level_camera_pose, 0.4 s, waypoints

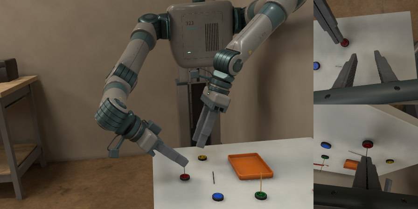R 45 396 794, 70 68 22, -29 -1 96, 1. L 106 368 873, -38 92 -5, -10 2 100, 44. Camera 458, -2 27 96, 100 8 0
R511599449570568522471499596001 L526592468462592495490502600044

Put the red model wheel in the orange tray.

R521590451570568522471499596000 L533580492488599501513500599044
